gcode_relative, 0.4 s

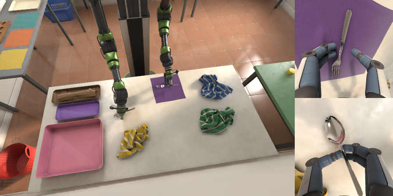R 592 -178 17, -11 -8 -99, -98 15 9, 0, tips 0 -5 129, 12 4 131, -12 4 130. L 386 228 24, 29 4 -96, 95 15 29, 37, tips 0 27 146, 12 -27 146, -12 -27 146. Base. Camera 994 -20 1057, -44 4 -90, 13 99 -1

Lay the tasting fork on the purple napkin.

T1 G91 G1 X0.0 Y0.0 Z0.0 A0.0 B0.0 C0.0 S0.3
T2 G91 G1 X-1.7 Y4.2 Z21.7 A-1.1 B6.3 C0.1 S42.6
T2 M100 (thumb) 0.0 1.0 0.1
T2 M100 (index) 0.0 2.3 0.0
T2 M100 (middle) 0.0 2.4 0.0
